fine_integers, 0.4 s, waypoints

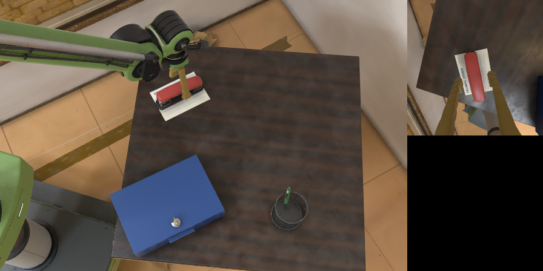R 450 521 72, 1 0 -100, 71 -70 1, 63. Camera 719 -45 1255, -13 34 -93, 96 29 -2
44956,52136,7222,28964,12056,72,6331

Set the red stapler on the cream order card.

44912,52142,14379,28896,12029,98,7003
